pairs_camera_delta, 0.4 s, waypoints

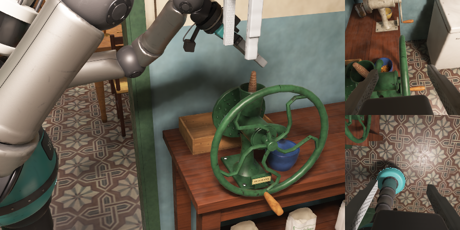R 114 -120 568, 4 89 46, 25 44 -86, 80. L 203 -148 836, 74 48 47, 25 45 -85, 80. Camera 743, -3 -89 -46

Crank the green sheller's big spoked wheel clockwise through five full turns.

done
